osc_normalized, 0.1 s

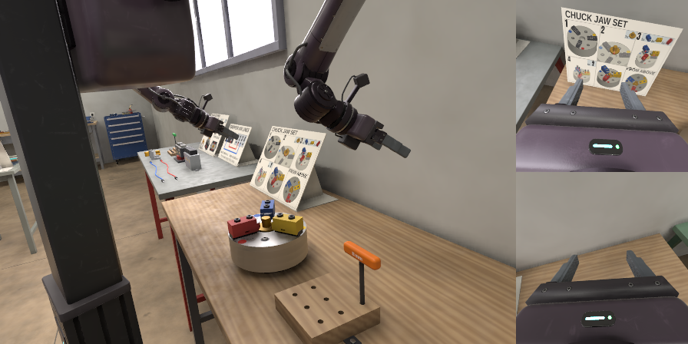R 486 -289 1070, 71 -42 -57, -51 -86 0, 90. L 540 374 1060, 81 -15 -57, -18 -98 0, 70. Base. Camera -198 -628 1232, 63 73 -26, 74 -67 -10

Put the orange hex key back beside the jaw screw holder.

done
